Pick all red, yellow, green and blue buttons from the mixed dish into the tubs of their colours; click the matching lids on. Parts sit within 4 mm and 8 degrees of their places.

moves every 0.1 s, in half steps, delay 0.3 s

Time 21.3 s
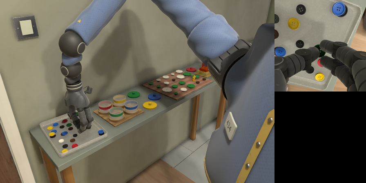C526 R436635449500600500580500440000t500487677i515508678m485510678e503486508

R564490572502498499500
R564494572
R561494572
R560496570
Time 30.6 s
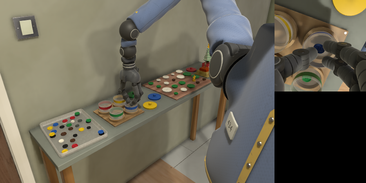C526 R486636505500600500585500447013t500482676i515517678m485517678e572487531

hold
R500496497
hold
R500498497
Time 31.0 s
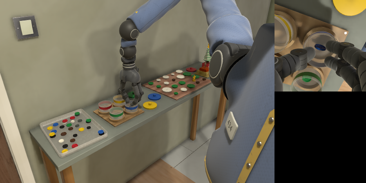C526 R486636505500600500585500447016t500480676i515518678m485519678e572487531

hold
hold
hold
hold
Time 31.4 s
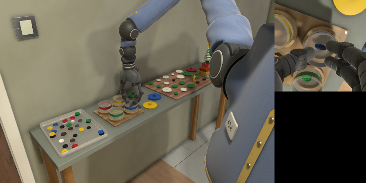C526 R486636505500600500585500447016t500480676i515518678m485519678e571487531

hold
R492486493
R480474487
R458470474
R440476463
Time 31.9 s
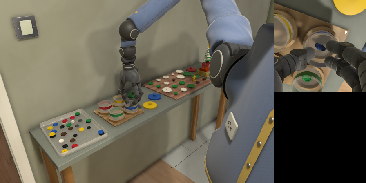C526 R486636505500600500585500447016t500480676i515518678m485519678e571487531

R429486458500498500500e435532516
R427492459e433540517
R430494460e433546517
R433496460e436558521
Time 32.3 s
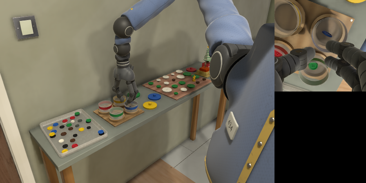C526 R476631499500600500585500448016t500480676i515519678m485519678e561490532

R436496461e436552515
R436496461e434532502
R434496462500498503500e429504485
R433498460e427488475
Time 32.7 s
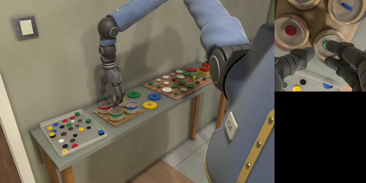C526 R462631492500600500586500448016t500480676i515519678m485519678e550496534

R429498458e421478464
R421500454e413480457
R414500452500498503500e406482450
R409502448e406486448
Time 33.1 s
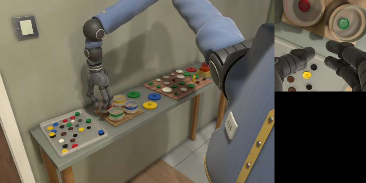C526 R448631484500600500586500449016t500480676i515518678m485519678e534497531

R406502448500498503500e405492443
R406506448
R408508446498498501500
R408514446
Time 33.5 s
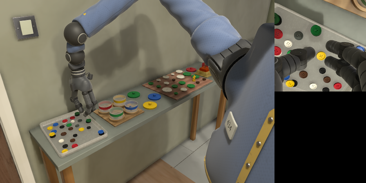C526 R430632474500600500587500450016t500480676i515519678m485519678e515491519

R414520452500498503500
R429526461
R450526473
R471524484
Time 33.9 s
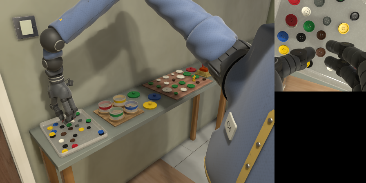C526 R408635461501600500587499451016t500480676i515519678m485519678e490491502

R490516493
R499506498
hold
hold
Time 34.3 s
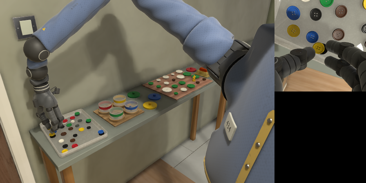C526 R399641456500600500588500452016t500480676i515519678m485519678e483493497

R502506499
R502516499t500504500i500495500m500496500
R502518499i500494500
R502512499t500504500m500496500
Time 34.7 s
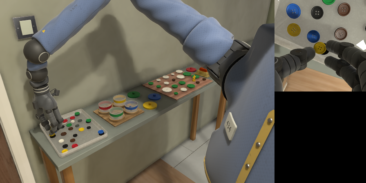C526 R398642456500600500588500452016t500480676i515519678m485519678e482494497

R503504498t500504500i500494499m500496500
Rt500504500i500494499m500496500
Rt500504500i500499500m500496500
R500494497t500504500i500502500m500495500
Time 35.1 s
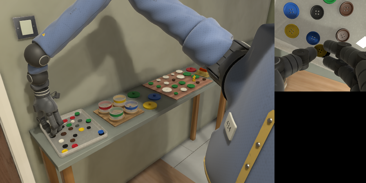C526 R398646456500600500588500452008t500484676i515513678m485515678e481496497

R500484497t500499500m500499500
R502472499t500503499i500497499m500498499
R508456504t500505497i500493498m500497498
R513448508t500508497i500492498m500495498e522486513
